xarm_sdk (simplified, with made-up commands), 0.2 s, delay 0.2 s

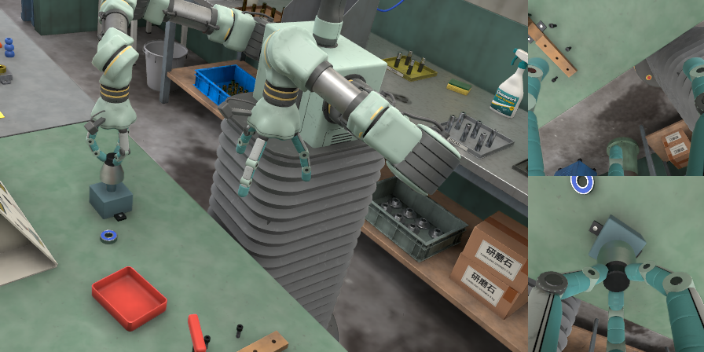R 512 -72 147, -1 0 -100, 14 -99 0, 22, tips 0 -18 146, 17 10 146, -17 10 146. L 358 277 300, 0 0 -100, 0 -100 0, 142, tips 0 82 147, 71 -41 147, -71 -41 147. Base. Camera 942 969 874, -54 -64 -54, -82 55 18
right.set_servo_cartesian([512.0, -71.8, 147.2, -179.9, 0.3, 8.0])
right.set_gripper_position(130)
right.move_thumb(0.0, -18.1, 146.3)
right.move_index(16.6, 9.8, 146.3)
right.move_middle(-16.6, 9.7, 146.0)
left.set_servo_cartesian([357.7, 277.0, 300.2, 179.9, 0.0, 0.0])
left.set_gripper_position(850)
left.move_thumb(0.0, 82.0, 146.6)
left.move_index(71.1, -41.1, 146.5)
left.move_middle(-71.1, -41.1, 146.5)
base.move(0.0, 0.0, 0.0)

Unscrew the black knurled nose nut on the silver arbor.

right.set_servo_cartesian([512.4, -72.1, 148.1, -179.9, 0.3, 68.4])
right.set_gripper_position(42)
right.move_thumb(0.0, 2.3, 136.2)
right.move_index(-9.3, -5.2, 129.4)
right.move_middle(8.2, -2.5, 131.0)
left.set_servo_cartesian([358.1, 276.8, 300.1, 180.0, 0.0, 0.0])
base.move(-0.1, 0.1, 0.0)
